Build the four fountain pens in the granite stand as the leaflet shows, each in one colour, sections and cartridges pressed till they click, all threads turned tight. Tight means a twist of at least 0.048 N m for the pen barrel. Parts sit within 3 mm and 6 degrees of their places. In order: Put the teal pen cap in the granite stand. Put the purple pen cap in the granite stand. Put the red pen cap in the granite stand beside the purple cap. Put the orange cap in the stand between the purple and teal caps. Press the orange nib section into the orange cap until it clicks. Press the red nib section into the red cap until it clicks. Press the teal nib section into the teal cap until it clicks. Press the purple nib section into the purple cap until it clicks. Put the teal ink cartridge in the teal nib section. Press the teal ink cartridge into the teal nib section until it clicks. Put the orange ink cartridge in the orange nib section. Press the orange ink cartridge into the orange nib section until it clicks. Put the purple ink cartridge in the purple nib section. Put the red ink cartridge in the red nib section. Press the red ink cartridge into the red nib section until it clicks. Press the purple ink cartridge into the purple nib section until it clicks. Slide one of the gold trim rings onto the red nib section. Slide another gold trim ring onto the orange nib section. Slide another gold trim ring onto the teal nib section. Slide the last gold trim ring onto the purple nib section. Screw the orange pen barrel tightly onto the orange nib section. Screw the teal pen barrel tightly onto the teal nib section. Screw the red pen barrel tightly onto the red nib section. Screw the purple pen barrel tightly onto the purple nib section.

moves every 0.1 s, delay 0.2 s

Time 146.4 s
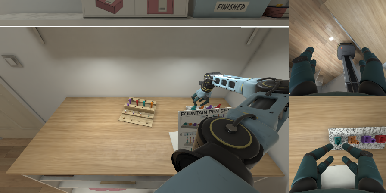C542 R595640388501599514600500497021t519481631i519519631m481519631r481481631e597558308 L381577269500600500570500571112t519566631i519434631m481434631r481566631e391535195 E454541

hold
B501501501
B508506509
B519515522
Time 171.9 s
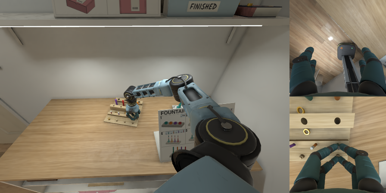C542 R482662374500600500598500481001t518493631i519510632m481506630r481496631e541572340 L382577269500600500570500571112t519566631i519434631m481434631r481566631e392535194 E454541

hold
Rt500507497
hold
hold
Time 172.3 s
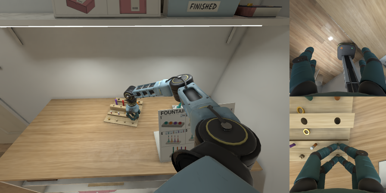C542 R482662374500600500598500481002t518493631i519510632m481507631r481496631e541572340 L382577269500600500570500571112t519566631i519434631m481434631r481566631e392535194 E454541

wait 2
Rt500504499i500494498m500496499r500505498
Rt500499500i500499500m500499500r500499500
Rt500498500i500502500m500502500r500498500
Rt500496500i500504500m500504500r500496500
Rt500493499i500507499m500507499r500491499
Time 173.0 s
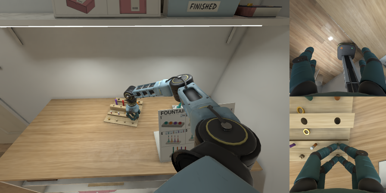C542 R482662374500600500598500481004t518491632i519511632m481508631r481495631e541572340 L382577269500600500570500571112t519566631i519434631m481434631r481566631e392535194 E454541

R501499499m500505500
Ri500501499m500504500r500493500
Rt500499500
hold
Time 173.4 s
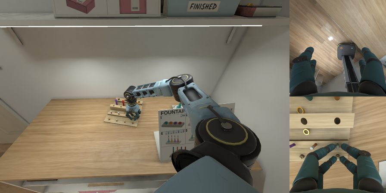C542 R482662374500600500598500481016t518485631i519517632m481514631r481487631e541572340 L382577269500600500570500571112t519566631i519434631m481434631r481566631e392535194 E454541

hold
hold
hold
hold
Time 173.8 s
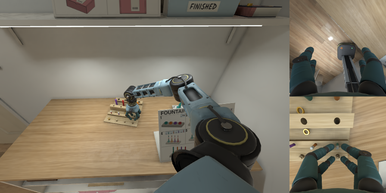C542 R482662374500600500598500481015t519485631i519516631m481515631r481485631e541572340 L382577269500600500570500571112t519566631i519434631m481434631r481566631e392535194 E454541

hold
hold
hold
R500500498
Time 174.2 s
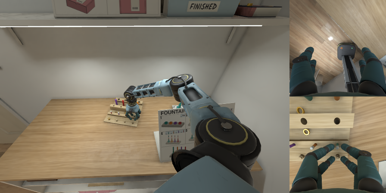C542 R482662374500600500598500481015t518485631i519516631m481515631r481485631e541572340 L382577269500600500570500571112t519566631i519434631m481434631r481566631e392535194 E454541

Rt500505500i500495500m500495500r500505500
hold
Rt500505500i500495500r500505500
R500499499t500505500i500495500m500495500r500505500
Rt500505500i500495500m500495500r500505500
Rt500500499i500499500r500505500
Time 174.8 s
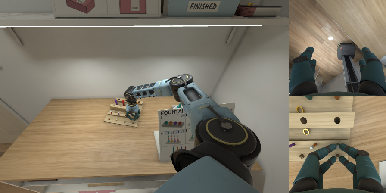C542 R482662374500600500598500481005t518490631i519511631m481510631r481490631e541572340 L382577269500600500570500571112t519566631i519434631m481434631r481566631e392535194 E454541

Rt500502499i500497499m500499500r500501499
Rt500507497i500489495m500493496r500508496
Rt500512495i500482491m500485492r500515492
Rt500515493i500477488m500481489r500520489
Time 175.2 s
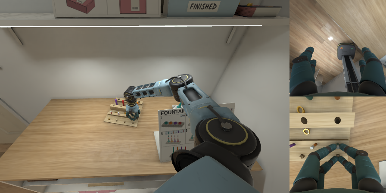C542 R481662374500600500598500481003t518491631i519510632m481506630r481494630e541572340 L382577269500600500570500571112t519566631i519434631m481434631r481566631e392535194 E454541

hold
Rr500518490
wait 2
R501487499
R503474499
R511462501
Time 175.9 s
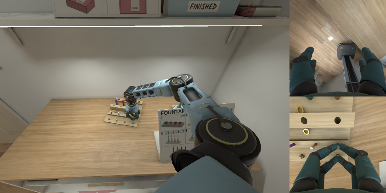C542 R481662374500600500598500481001t518492631i519509631m481506630r481495630e541572340 L382577269500600500570500571112t519566631i519434631m481434631r481566631e392535194 E454541

R523460503
R539466507
R553474510
R563481512
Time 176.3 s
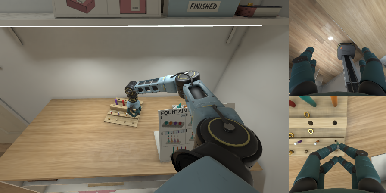C542 R486650375500600501598500481001t518492631i519509631m481506630r481495630e551566340 L382577269500600500570500571112t519566631i519434631m481434631r481566631e392535194 E454541

R567485512
R568486512
R567486512
R567486512
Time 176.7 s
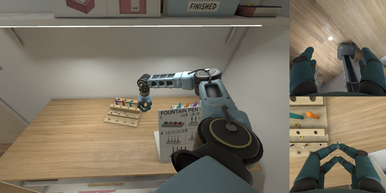C542 R507643379500600500598500481001t518492631i519509631m481506630r481495630e568563334 L382577269500600500570500571112t519566631i519434631m481434631r481566631e391535194 E454541

R567486512
R568486512
R567486512
R567486513
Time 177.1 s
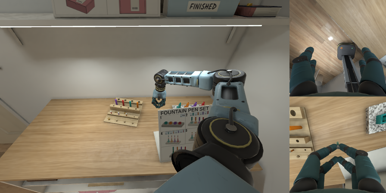C542 R531639384500600500598500481001t518492631i519509631m481506630r481495630e580560327 L382577269500600500570500571112t519566631i519434631m481434631r481566631e391535194 E454541

R566487512
R564490512
R558496510
R540508507
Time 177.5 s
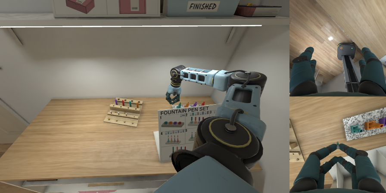C542 R554634388500600500598500481001t518492631i519509631m481506630r481495630e587558321 L381577269500600500570500571112t519566631i519434631m481434631r481566631e391535194 E454541

R522518503
R508516500
R502509499
hold
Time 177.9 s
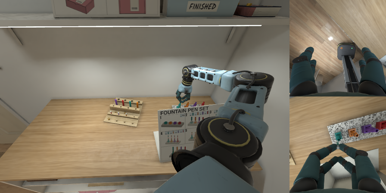C542 R567638391500600500598500481001t518492631i519509631m481506630r481495630e587559321 L381577269500600500570500571112t519566631i519434631m481434631r481566631e391535194 E454541

hold
hold
hold
hold
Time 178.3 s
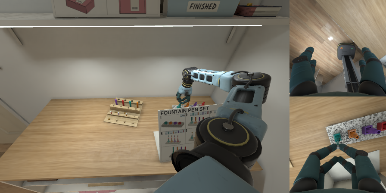C542 R567639391500600500598500481001t518492631i519509631m481506630r481495630e587559321 L381577269500600500570500571112t519566631i519434631m481434631r481566631e391535194 E454541

R499499499
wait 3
R499499499500500498500
R498500499499500497500
R498501499
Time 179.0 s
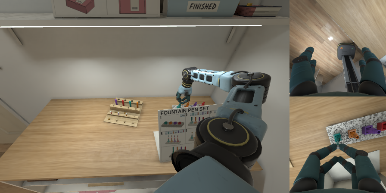C542 R567639391500600500598500481001t518492631i519509631m481506630r481495630e587559321 L381577269500600500570500571112t519566631i519434631m481434631r481566631e391535194 E454541

R499502499
R500502499
R501502499
R500503499
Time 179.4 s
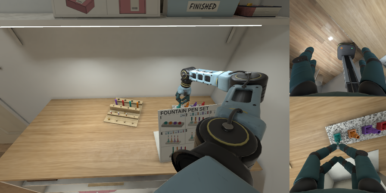C542 R567640391503600499598497481001t518492631i519509631m481506630r481495630e586559322 L381577269500600500570500571112t519566631i519434631m481434631r481566631e391535194 E454541

R500504499
R500505498
R501505498
hold
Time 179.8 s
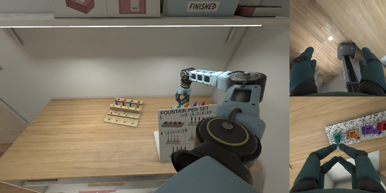C542 R567641391503600499598497481001t518492630i519509631m481506630r481495630e585559323 L381577269500600500570500571112t519566631i519434631m481434631r481566631e391535194 E454541

Rt500512494i500478488
R500502499
R500500499
R500499499
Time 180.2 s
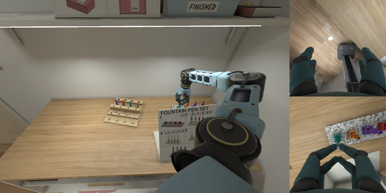C542 R567642392503600500598497481001t518492630i519509631m481506630r481495630e586559323 L381577270500600500570500571112t519566631i519434631m481434631r481566631e391535195 E454541

hold
R500499498
R500499498
hold
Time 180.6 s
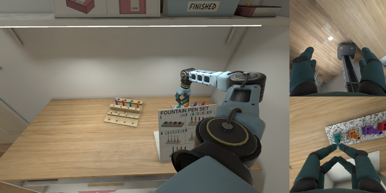C542 R567641391503600499598497481001t518492630i519509631m481506630r481495630e586559323 L381577269500600500570500571112t519566631i519434631m481434631r481566631e391535194 E454541

hold
Rt500506498i500488495m500491496r500509496
Rt500501500i500500499m500501500r500501500
Rt500498500i500502500m500502500r500498500
Rt500496500i500504500m500504500r500496500
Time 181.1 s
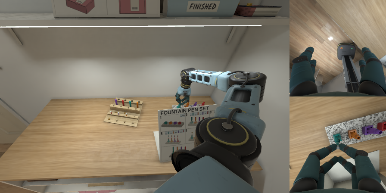C542 R567641391503600499598497481002t518491631i519510631m481506630r481494630e586559323 L381577269500600500570500571112t519566631i519434631m481434631r481566631e391535194 E454541

Rt500492500i500506500m500507500r500491500
Rt500492500i500506500m500507500
Rt500496501i500504500m500506501r500493501
Rt500499500r500496500
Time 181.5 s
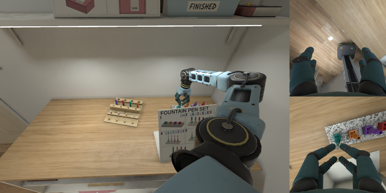C542 R567641391503600499598497481015t519485631i519515631m481512630r481488631e586559322 L381577269500600500570500571112t519566631i519434631m481434631r481566631e391535194 E454541

hold
Rm500502500
Ri500499500r500499500
Rm500501500
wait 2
R500493499
R500487499501500501500
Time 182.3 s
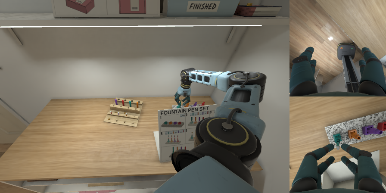C542 R567641391503600499598497481016t519484631i519516631m481517631r481484631e586559322 L381577269500600500570500571112t519566631i519434631m481434631r481566631e391535194 E454541

R501483499501500502500
R501483499501500502500
R500487499501500502500
hold
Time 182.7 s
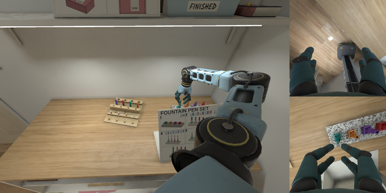C542 R567637391501600500598499481016t519484631i519516631m481517631r481484631e587558321 L381577269500600500570500571112t519566631i519434631m481434631r481566631e391535194 E454541

hold
Rt500504500i500495500m500495500r500504500
hold
Rt500504500i500495500m500495500r500504500
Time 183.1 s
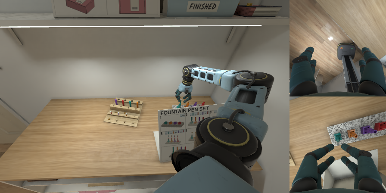C542 R567635391500600500598500481015t519484631i519516631m481516631r481484631e588558320 L381577269500600500570500571112t519566631i519434631m481434631r481566631e391535194 E454541

Rt500504500i500495500m500495500r500504500
Rt500504500i500495500m500495500r500504500
Rt500504500i500495500m500495500r500504500
Rt500504500i500495500m500495500r500504500
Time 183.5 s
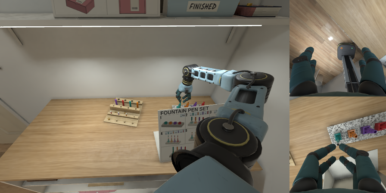C542 R567635391500600500598500481004t518490631i519510631m481510631r481489631e588558320 L381577269500600500570500571112t519566631i519434631m481434631r481566631e391535194 E454541

Rt500504500i500496500m500496500r500504500
Rt500504500m500497500r500504500
Rt500502499i500495498m500496498r500503499
Rt500504498i500492497m500493497r500506498
hold
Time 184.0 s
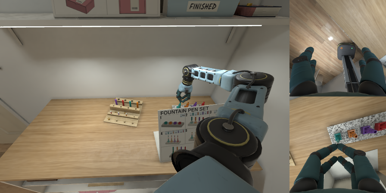C542 R567635391500600500598500481000t518493631i519506632m481506631r481493631e588558320 L381577269500600500570500571112t519566631i519434631m481434631r481566631e391535194 E454541

hold
R500501498
R500504498
R500505499i500494497
R500505499t500503499r500505498
R500504499m500495498
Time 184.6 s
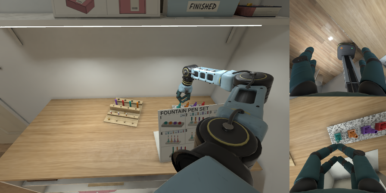C542 R567636391500600500598500481000t518493631i519505632m481505631r481493631e587558321 L381577269500600500570500571112t519566631i519434631m481434631r481566631e391535194 E454541

R500504498
R500505498i500495498
R500505498t500506497i500490495m500490495r500509495
R501506498t500508496i500487494m500487494r500512494
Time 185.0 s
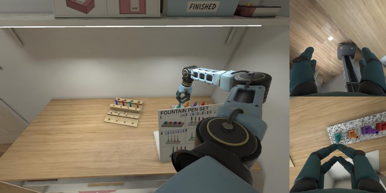C542 R567638392500600501598500481000t518493631i519505631m481505631r481493631e587559321 L381577269500600500570500571112t519566631i519434631m481434631r481566631e391535195 E454541

R502507498t500506497i500492496m500491496r500508496
R502508497i500492497
R502507497t500507497i500491496m500490495r500509496
R502508498t500507498i500491497m500491496r500508497
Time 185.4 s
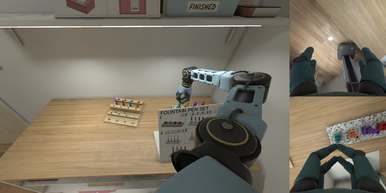C542 R567639391500600501598500481000t518493631i519504630m481505631r481493631e587559322 L381577270500600500570500571112t519566631i519434631m481434631r481566631e391535195 E454541

R502509499
R501511499
R501512499
hold
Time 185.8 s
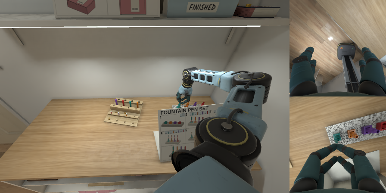C542 R568639392500600502598500480000t518493631i519504630m481505631r481493631e588559322 L381577270500600500570500571112t519566631i519434631m481434631r481566631e391535196 E454541

R502511500
hold
R503511500
hold
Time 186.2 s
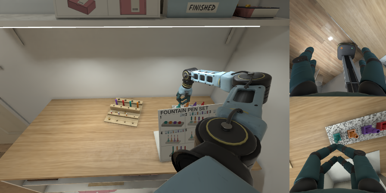C542 R568639392500600503598500480000t518492631i519504630m481505631r481493631e588559322 L381577270500600500570500571112t519566631i519434631m481434631r481566631e392535196 E454541

hold
hold
R500511502
R499512503
hold
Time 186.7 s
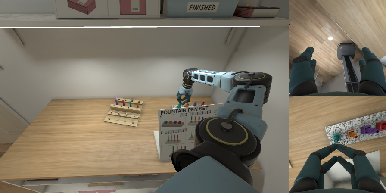C542 R568639392500600503598500480000t518492631i519504630m481505631r481493631e588559322 L381577270500600500570500571112t519566631i519434631m481434631r481566631e392535196 E454541

hold
hold
R500512501
R500512502
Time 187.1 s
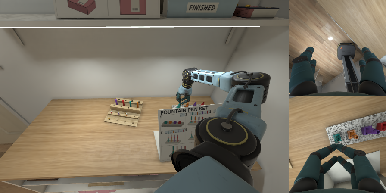C542 R568640393500600503598500480000t518492631i519504630m481505631r481493631e587559323 L381577270500600500570500571112t519566631i519434631m481434631r481566631e392535197 E454541

hold
hold
R500509500
hold
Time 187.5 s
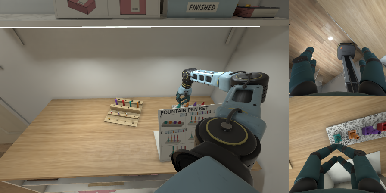C542 R567640393500600502598500480000t518492631i519504630m481505631r481493631e587559323 L381577270500600500570500571112t519566631i519434631m481434631r481566631e391535196 E454541

hold
R501497500t500507497i500492497
R499484499t500503498i500497499m500496498r500504498
R490472498t500496499i500506500m500505499r500497499
